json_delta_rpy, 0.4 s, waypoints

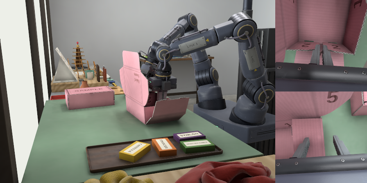R 522 -113 113, 50 1 -87, 1 -100 0, 60. L 510 119 79, 1 -11 -99, -100 -1 0, 6. Base. Camera 985 1124 377, -33 -92 -21, -94 35 -2

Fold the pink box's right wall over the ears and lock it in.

{"right": {"position": {"x": 11.7, "y": 15.4, "z": -47.0}, "rotation": {"roll": -0.1, "pitch": 0.2, "yaw": -0.1}, "grip": 0.43}, "left": {"position": {"x": -0.2, "y": 0.8, "z": -6.7}, "rotation": {"roll": 0.1, "pitch": 0.3, "yaw": -0.1}, "grip": 0.08}}
